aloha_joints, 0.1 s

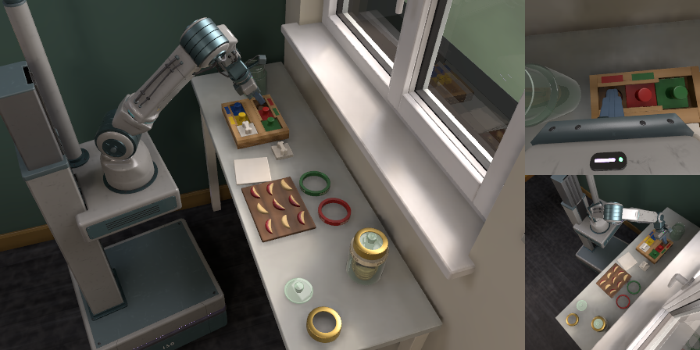R joints 30 41 61 121 89 -47 100, 569 113 53, 49 -9 -87, -17 -99 0, 0. Torso joints 395. Base. Camera -58 -1118 1079, 32 63 -71, 89 -46 -1
[0.521, 0.717, 1.073, 2.115, 1.559, -0.821, 1.749, 0.00, 0.395, 0.000, 0.000, 0.000]

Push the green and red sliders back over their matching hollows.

[0.582, 0.670, 1.138, 2.115, 1.641, -0.825, 1.673, 0.00, 0.395, 0.000, 0.000, 0.000]
